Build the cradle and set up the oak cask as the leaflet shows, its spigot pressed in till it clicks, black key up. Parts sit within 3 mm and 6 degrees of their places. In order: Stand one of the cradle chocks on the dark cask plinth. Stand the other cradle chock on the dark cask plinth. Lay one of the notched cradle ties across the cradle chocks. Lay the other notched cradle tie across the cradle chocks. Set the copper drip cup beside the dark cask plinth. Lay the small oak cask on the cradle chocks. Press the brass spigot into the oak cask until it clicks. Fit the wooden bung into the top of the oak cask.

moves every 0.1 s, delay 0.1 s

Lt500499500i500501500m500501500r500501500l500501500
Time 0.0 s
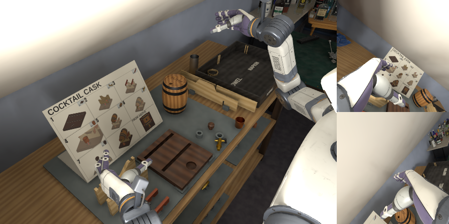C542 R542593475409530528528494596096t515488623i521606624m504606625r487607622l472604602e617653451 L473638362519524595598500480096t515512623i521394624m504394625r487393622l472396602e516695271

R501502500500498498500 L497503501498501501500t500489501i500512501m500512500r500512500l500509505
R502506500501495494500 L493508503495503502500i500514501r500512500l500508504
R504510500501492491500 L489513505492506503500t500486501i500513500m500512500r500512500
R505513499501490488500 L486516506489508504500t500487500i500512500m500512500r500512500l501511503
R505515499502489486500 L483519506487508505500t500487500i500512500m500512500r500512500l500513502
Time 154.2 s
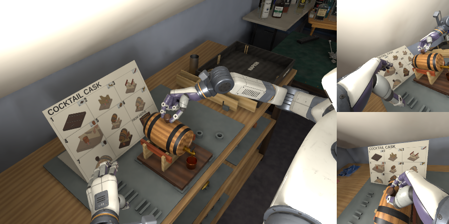C542 R500656422453568443423499563011t516529624i523564626m507545563r490543556l478542551e617657448 L467656354510575565535559427096t515512623i521394624m504394625r488394622l472396602e502673240

Rt506527489
R500501500500500499500
hold
R500500500
R501497499
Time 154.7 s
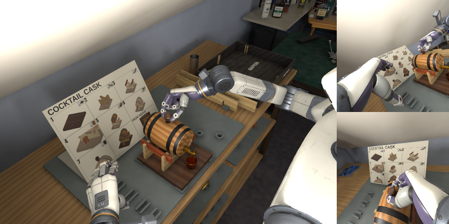C542 R500656423453568443423500563011t516529624i516564625m507545563r490543556l478542551e617657448 L467656354510575565535558427096t515512623i521394624m504394625r488394622l472396602e502673240

R501494499499500499500
R500493500
R500496501498500499500t503522493i503479492r500500499
Rt502516496i501485495m500500499
hold
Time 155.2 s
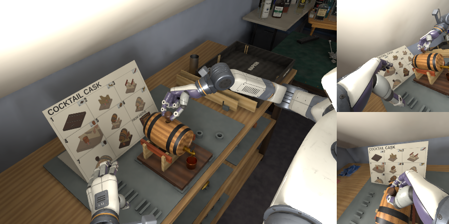C542 R500653423454567442423502563011t517529624i516564625m507545563r490543556l478542551e616656449 L467656354510575565535559427096t515512623i521394624m504394625r488394622l472396602e502673240

hold
Rm500500501
hold
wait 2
R500501500499500502500
R500502500497500506500
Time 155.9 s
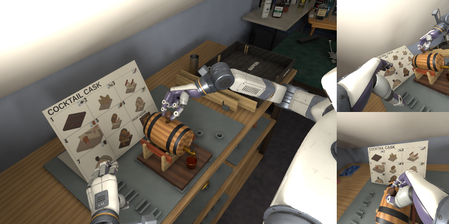C542 R500653423453566441423502563012t517528625i515564625m507545563r490543555l478542551e617656449 L467656354510575565535559427096t515512623i521394624m504394625r488394622l472396602e502673240

R500503500496500507500
R500504500
R500505500t500517495
R500505500
R500505500
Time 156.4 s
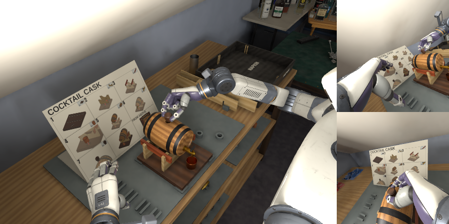C542 R500655422450561439423499563012t516528624i515564625m507545563r490543555l478542551e620659447 L467656354510575565535559427096t515512623i521394624m504394625r488394622l472396602e502673240

R500505500
R500506500t501518494i503483494
R500507501500500500500t501522493i504479493
R500500501t501525491i504476491
Rt501527490i504474490
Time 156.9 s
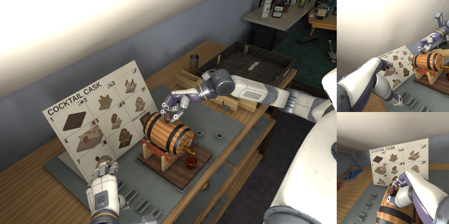C542 R500656422449561439423498563011t517529624i516564625m507545563r490543555l478542551e620660447 L467656354510575565535559427096t515512623i521394624m504394625r488394622l472396602e502673240

hold
hold
hold
hold
R500496501498500501500t506526491i498474489
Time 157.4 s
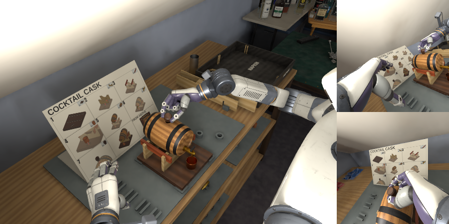C542 R500656422449561439423499563010t513530624i522564626m507545563r490543555l478542551e620659447 L467656354510575565535559427096t515512623i521394624m504394625r488394622l472396602e502673240

R501493502497500502500
R501495502495500503500t508526490
R501498502495500503500t510526490i492475488
R501500501496500502500t512526490i492474487
Rt513526489i493472486
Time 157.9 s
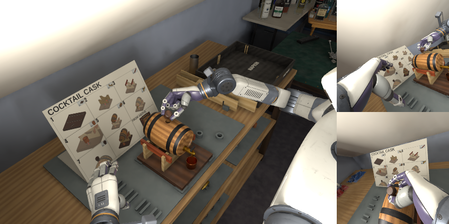C542 R500654423447555435423500563009t512530624i522563625m507545563r490543555l478542551e622660446 L467656354510575565535559427096t515512623i521394624m504394625r488394622l472396602e502673240

Rt513528489i498472487
Rt507530488i504475490
Rt500529489i504476490
Rt496528489
hold
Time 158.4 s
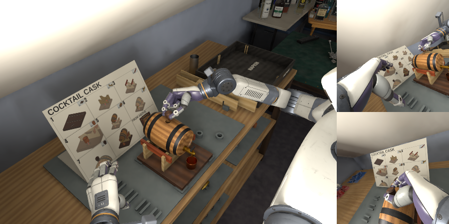C542 R500654423447554435423500563009t525530624i515563625m507545563r490543555l478542551e622660446 L467656354510575565535559427096t515512623i521394624m504394625r488394622l472396602e502673240

hold
R499501500501500503500t496527489i505474489
R500501499502500505500
R500502499503500508500
R500502499504500510500t496527489
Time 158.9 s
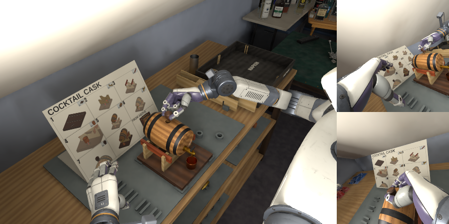C542 R500654423443552436423493563010t522530624i515563625m507545563r490543555l478542551e624662445 L467656354510575565535559427096t515512623i521394624m504394625r488394622l472396602e502673240

R500502499505500513500
R500502499505500514500
R500503499505500513500t499529488i505472487
R500503499504500512500
R500502500503500509500
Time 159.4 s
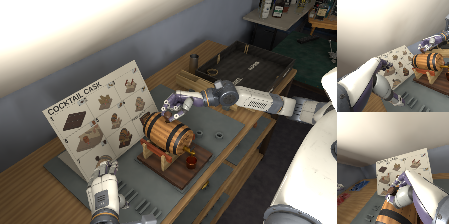C542 R500655423433544441427471561010t517529624i517564625m507545563r490543555l478542551e629667441 L467656354510575565535559427096t515512623i521394624m504394625r488394622l472396602e502673240

R500501500502500506500i503471487
R500500500501500503500
Rt502514495i501489496
Rt502510497i500493498m500500499
Rt502514495i501488495
